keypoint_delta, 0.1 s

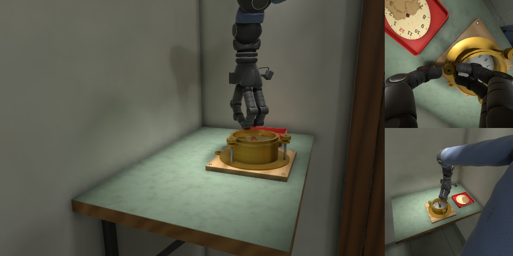R 149 193 814, 0 100 0, 28 0 -96, 26, tips 0 -25 159, 15 24 160, -15 24 160. Base. Camera 279, -1 23 97, 100 3 0

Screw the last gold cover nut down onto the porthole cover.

R501500500479501492520501505t500500500i500500500m500500500 B500500500
